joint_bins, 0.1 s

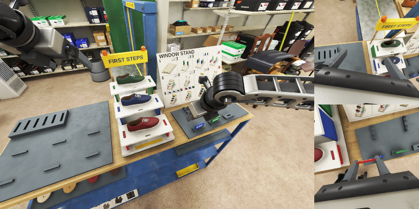R joints 89 51 -97 125 -114 75 56, 423 -153 981, 36 7 -93, 36 -93 7, 49. L joints 99 69 -72 121 -104 87 51, 466 280 1180, 62 0 -79, 0 -100 0, 110. Torso joints 458. Base. Camera 122 0 1336, 72 0 -69, 1 -100 0

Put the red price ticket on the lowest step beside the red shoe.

128 111 127 130 124 132 147 90 130 129 125 128 128 127 128 255 129 128 128 128
